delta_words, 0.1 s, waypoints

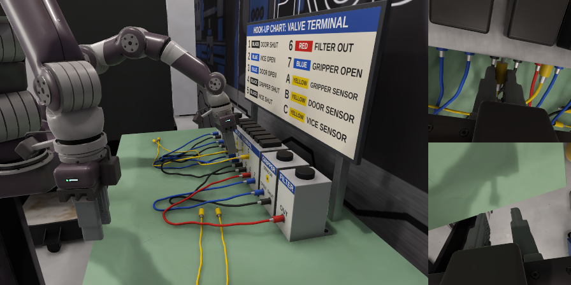R -194 281 374, 0 100 0, 7 0 -100, 30. L 53 346 857, 22 97 -7, 23 -13 -96, 13. Base. Camera 448, 0 35 94, 100 1 0

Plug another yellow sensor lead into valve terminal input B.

R away 1 tipright 1 L right 9 away 3 tipaway 0 close 12 B500500500
